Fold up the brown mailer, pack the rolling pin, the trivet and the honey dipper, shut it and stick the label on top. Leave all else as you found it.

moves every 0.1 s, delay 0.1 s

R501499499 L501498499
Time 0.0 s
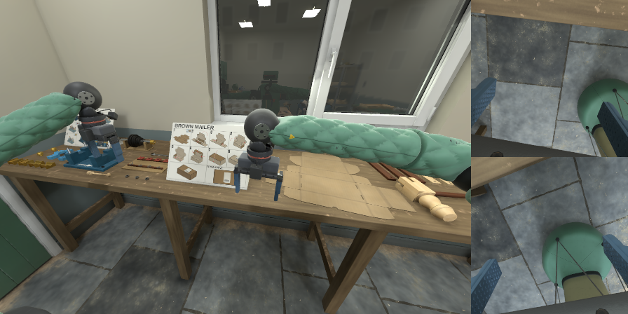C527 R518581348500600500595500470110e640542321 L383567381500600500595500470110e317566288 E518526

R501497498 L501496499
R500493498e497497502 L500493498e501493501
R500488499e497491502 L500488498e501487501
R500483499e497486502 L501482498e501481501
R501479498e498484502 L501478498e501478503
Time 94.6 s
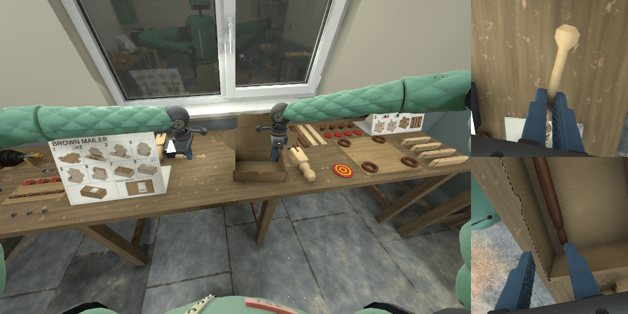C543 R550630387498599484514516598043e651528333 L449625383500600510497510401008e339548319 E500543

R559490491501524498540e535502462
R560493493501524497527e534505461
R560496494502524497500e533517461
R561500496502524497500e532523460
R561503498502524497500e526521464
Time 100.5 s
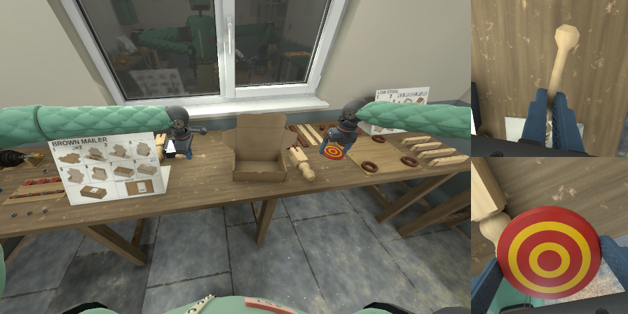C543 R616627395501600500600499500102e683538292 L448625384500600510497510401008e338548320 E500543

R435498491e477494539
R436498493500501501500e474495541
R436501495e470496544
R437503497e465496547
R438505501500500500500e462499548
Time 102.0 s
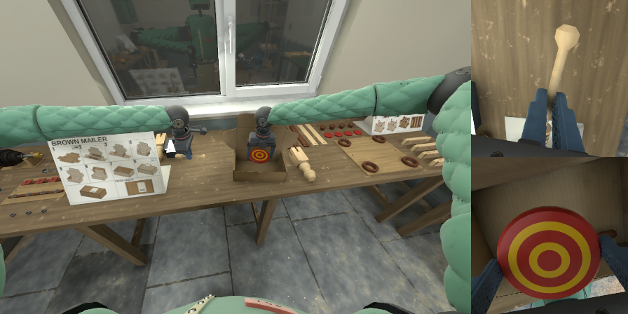C543 R532635396500600500600500498102e639534343 L449625383500600510497510401008e339548319 E500543

hold
R500499500
R501499500
hold
hold
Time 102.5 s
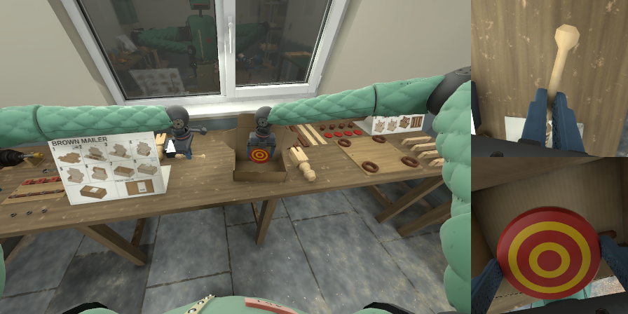C543 R532635396500600500600500498102e639534344 L448625383500600510497510401008e339548319 E500543

hold
R502520508
R503541517e484527514
R503551514e483531514
R502548508e486531511
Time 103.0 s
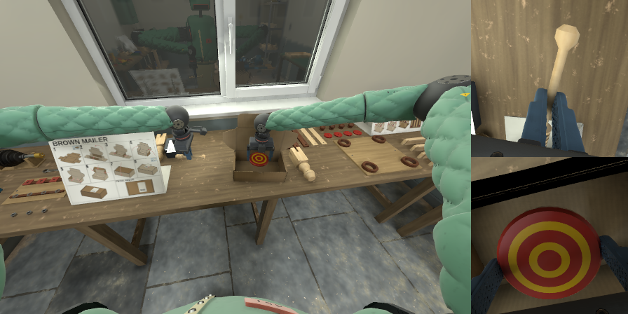C543 R533648401500600499600500498102e636540346 L448625384500600510497510401008e339549319 E500543

R501535503e489526508
R501519502e491516506
R501511501e492512505
R501509502501500500510e492511505
R501506501e494510504
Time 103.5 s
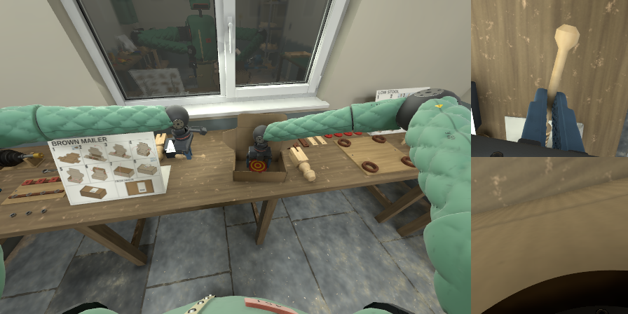C543 R533662403500600500600500498102e632549349 L448625383500600510497510401008e339548319 E500543

Re495507503
hold
hold
hold
R500494499
R500472499e501489499
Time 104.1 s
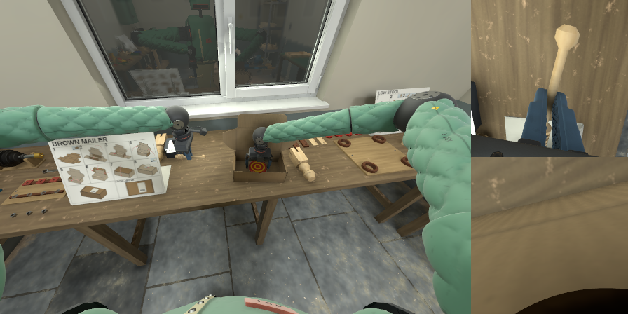C543 R533664404500600500600500498110e632551349 L448625383500600510497510401008e339548319 E500543

R502448498e505477496
R506438493e510472492
R512439485e516472487
R524455475499498500500e527482479
R536468470499493501500e536489471
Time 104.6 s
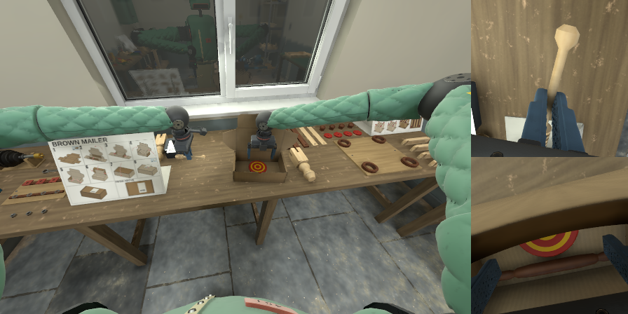C543 R535640401500600501600500498110e639537344 L448626383500600510497510401008e339548319 E500543

R544479477500482501500e537495469
R547487488501472501460e534501470
R549491495501467501460e532505470
R550491497501466501460e532506468 L505500500
R548490500502467501460e526505471 L527500505
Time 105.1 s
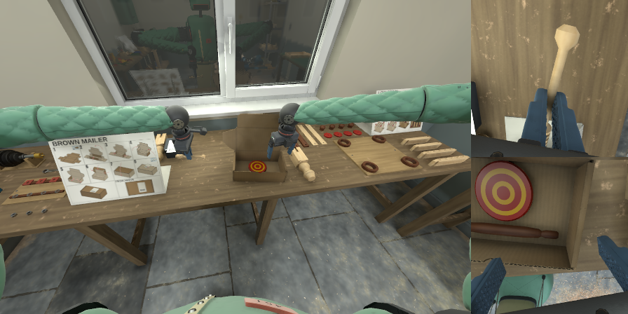C543 R557628392498600501594502535089e660533325 L448625384500600510497510401008e338548319 E500543

R544490505502468501474e520504476 L551501510
R540490513501467501500e513504484 L563502513
R534489521501467501500e506503493 L564502513
R527486529502466501500e499501502 L564503512501500499500
R521483535502466501500 L563504510
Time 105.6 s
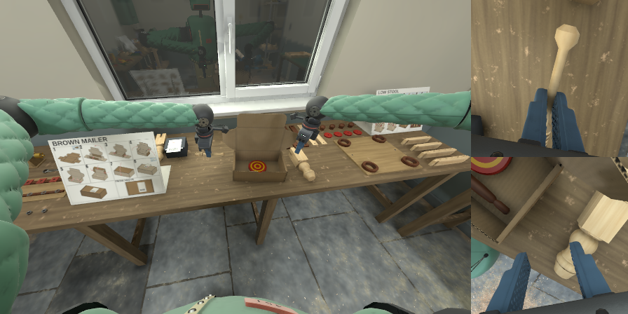C543 R580623397494600501555502583044e671534311 L473626389499600509497509400008e358549339 E500543

R516482540502466501500 L562506508e557510535
R513484538502470501500 L560508506e558509531
R508490523502481500500 L562508506e561509529
R502495507e493506510 L563509505e563513525
Re494501508 L564509505e563515521
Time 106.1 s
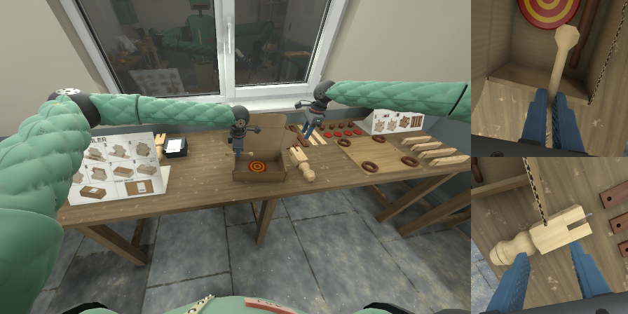C543 R589616416491600500503501600044e668534315 L508630394500600510497510401008e388551356 E500543

L557507505e559512517
R498499498 L535505502
L509500500
hold
hold
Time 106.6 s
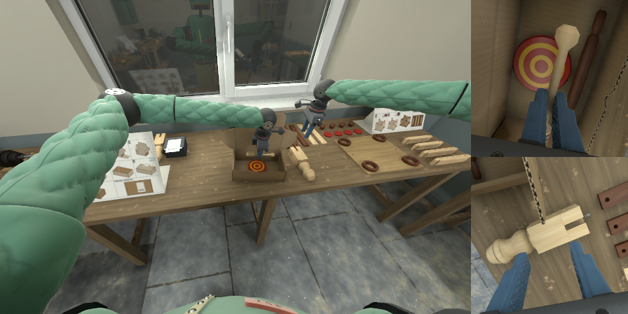C543 R588616416491600500503500600044e666534315 L531634397500599510497510401008e409555363 E500543

hold
hold
L500498499
R500498498
hold
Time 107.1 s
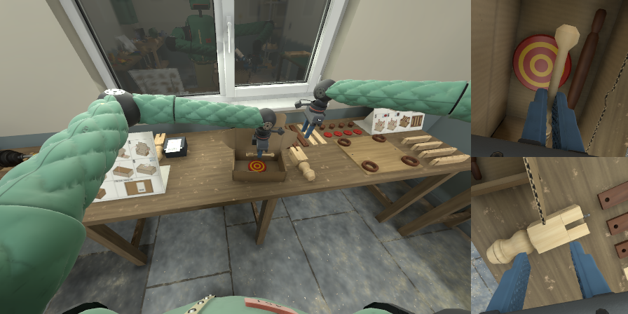C543 R589616416491600500503500600044e667534315 L531634397500599510497510401008e409555363 E500543

hold
R498498499
hold
L499509501
L498527505
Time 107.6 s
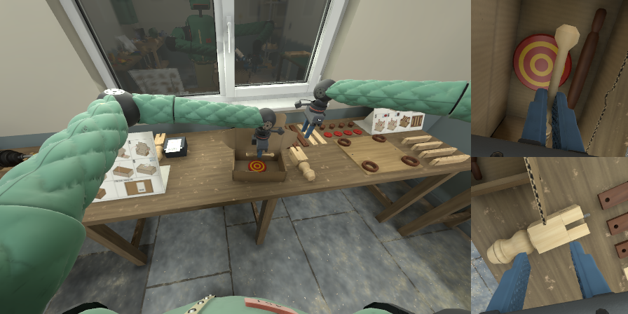C543 R589616416491600501503500600044e667534315 L531634397500599510497510401008e409555363 E500543

L497541507
L498544506e511528500
L499537504501500499500e511522500
L500522502e509516500
L499513499
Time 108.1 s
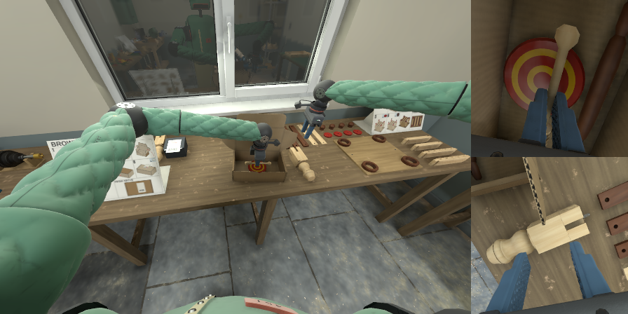C543 R589616416491600500503500600044e667534315 L530655400500599510497510401008e412566363 E500543

L499509500
L499507500500500500511
L499503500
hold
hold
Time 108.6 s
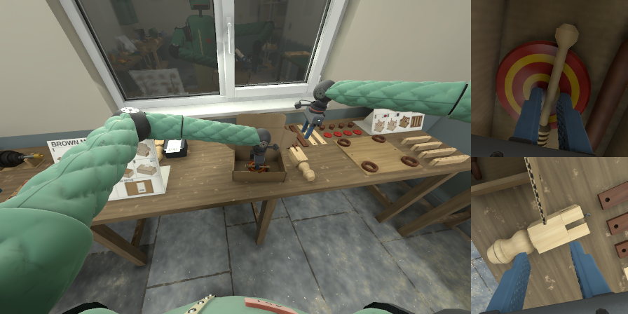C543 R589616416491600501503500600044e667534315 L530660401501599511497511401019e412569363 E500543

hold
hold
L499484497
L499458495
L495440491e492472501
L489437485e486468499
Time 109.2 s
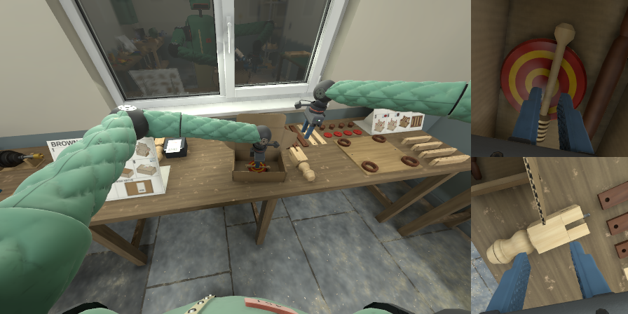C543 R589616416491600500503500600044e667534315 L530653400501599511497511401019e411566363 E500543

L476449483e475474495
L457467484498500499500e461487489
L443481488497500499525e449496483
L436485495497500498500e445496479
L437489502497500498500e449500477
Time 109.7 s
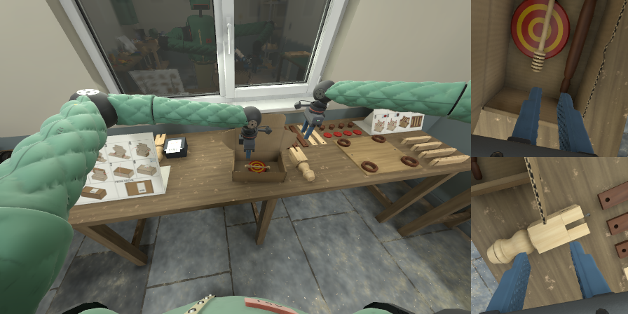C543 R588617416491600501503500600044e667534315 L513630393502600509497510400019e390553357 E500543

L436487509496500498500e450501475
L444484520496500498500e462500479
L456484534496500498500e479500488
L466481547497500498500e495498496
L475479554497500498500e508498505
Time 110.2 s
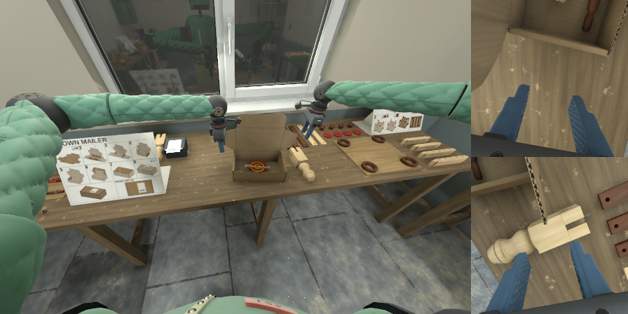C543 R589617416491600501503500600044e668535315 L484623402507600503497503400044e367551345 E500543

L484484544498500498500e511502507
L493491520e508502505
hold
hold
hold
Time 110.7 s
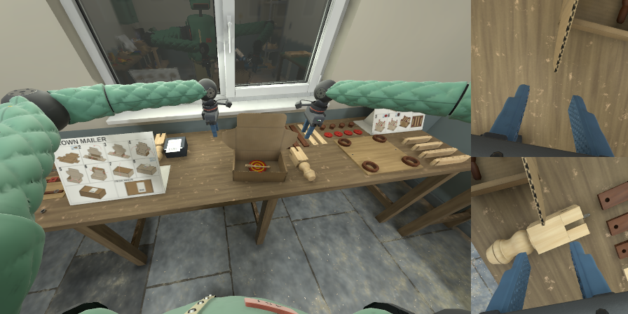C543 R589616416491600500503500600044e668534314 L476616418509600500497500400044e368548345 E500543

L499499499
hold
L499500500
hold
hold
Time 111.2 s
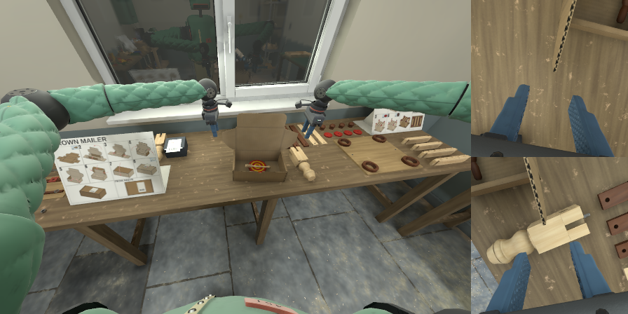C543 R589616416491600500503500600044e668534315 L476616419509600500497500400044e368548345 E500543

L499498499
hold
R497499499 L501499499
R487502499 L511502498
R476504499 L522505497
R470506499e481500523 L527506497
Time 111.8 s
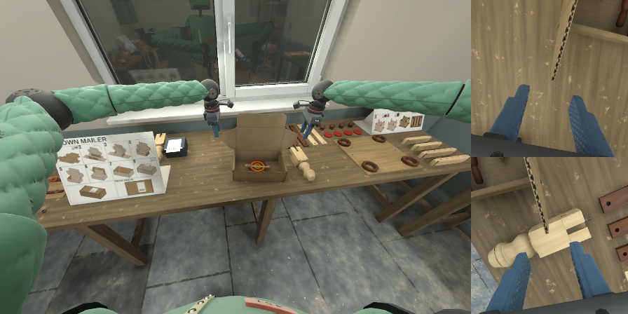C543 R586617416491600501503500600044e667534316 L480617419509600500497500400044e369549346 E500543

R472505499 L525505498
R482501499 L516502498
R494499498
R498497498
R499497499500500500460 L499498498500500500460
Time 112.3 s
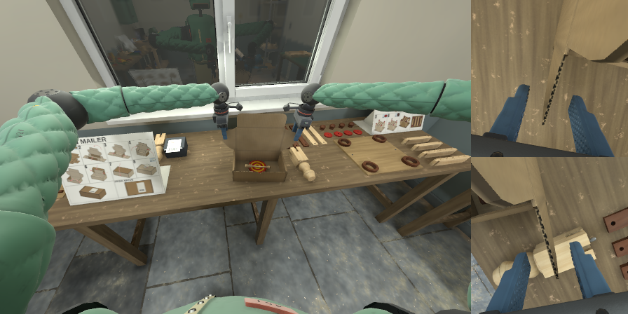C543 R577619415491600500503500600044e662534321 L488619418509600500497500400044e376550350 E500543

R499498499500500500460 L499498498500500500460
R499499499500500500460 L499499499500500500460
R499499499500500500477 L499499500500500500463
hold
hold
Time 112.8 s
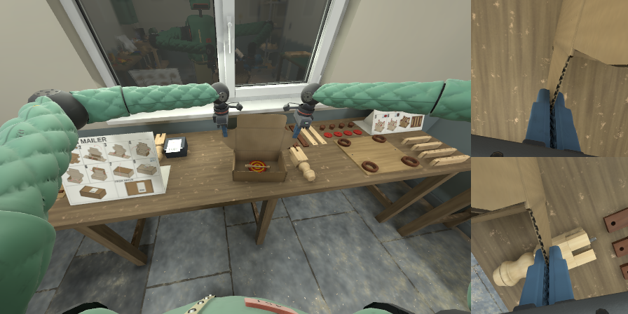C543 R576619416491600500503500600002e662534322 L488619418509600500497500400002e377550350 E500543

R499498498500501500500 L499498498500499500500
R499499495500508500500 L499498495500492500500
R498499492500515500500 L499498491499484500500e502501501
R498498490500518500500 L500498489499481500500e502499501
R497498489500518500500 L501498490500481500500
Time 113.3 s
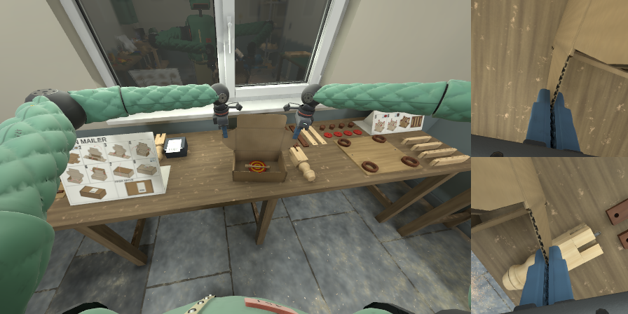C543 R576620414491600502518500598002e663534320 L488620416509600501513500401002e376550350 E500543

R497499490500519500500 L502499490500481500500
R496499490499520500500e496498504 L502499490500481500500
R495499491499519500500 L502499491499481500500
R494498491499519500500 L503499491499481500500
R494498491500519500500 L504499491500481500500e507500504
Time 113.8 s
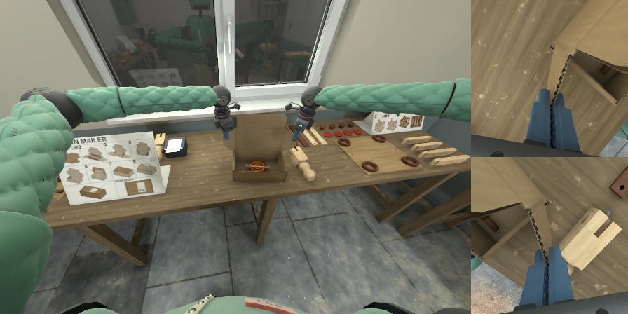C543 R575619409492600504551500586002e665532318 L490619411508600504547500412002e375549349 E500543

R493498492500519500500 L504498491500481500500e507499504
R493499492500519500500 L505498492500481500500e507502504
R492499492500518500500 L506499493500481500500e509504505
R492498493499519500500 L506499493500481499500e510502505
R491498494499518500500e492501509 L506498493500482499500
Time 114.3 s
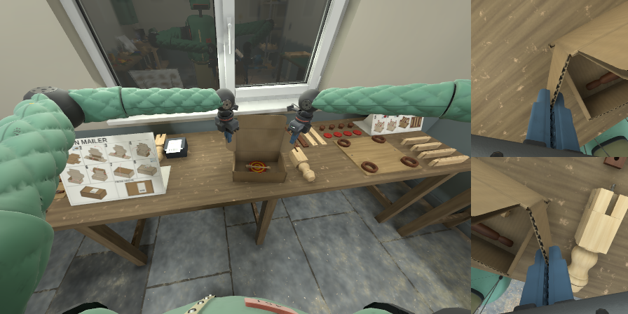C543 R571620405494600507579500562002e665531318 L493620408506600507576500435002e376548350 E500543

R491499494500518500500 L507498493500482500500
R490499494500519500500 L507499494501481499500
R490501492503518500500 L507502492503482499500
R490501491505517501500 L507501492505483499500
R490501492505517501500 L508501491506483498500
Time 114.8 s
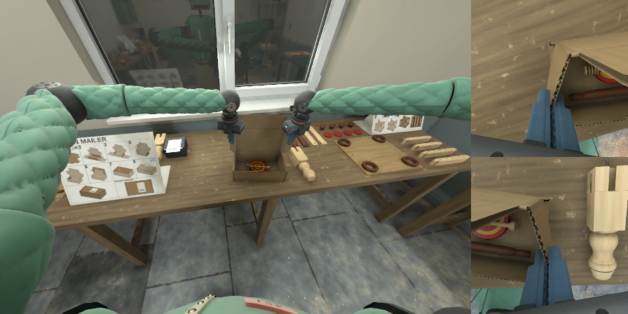C543 R567620402497599512595499531002e664529319 L497620404503599511594501465002e379546351 E500543

R490502492505518501500e495501507 L508501491506482498500
R490502493506518502500e494500507 L508502492506482498500
R490502493506517502500 L508503493506483497500
R491503492508514502500 L507504492508486497500
R492505492510511502500 L505505491510489497500
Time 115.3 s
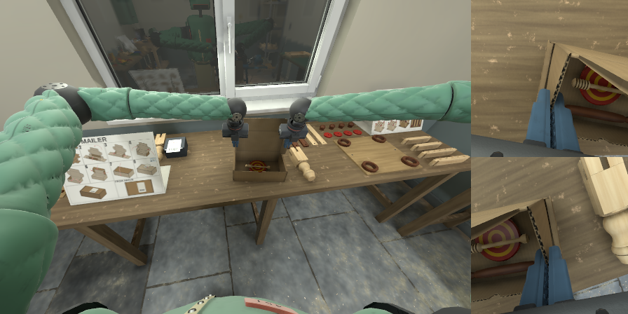C543 R563622399501597524600500497002e663529320 L501622401500597524600500498002e381547353 E500543

R495508489513506501500 L503508489514494498500
R497511487517502500500 L500511487517499499500
R498513486518500500500 L499513486518500499500
R498514487518499499500e504519498 L499514487519500499500e501515499
R498516489519499499500e504522499 L499516489519501499500e502517501
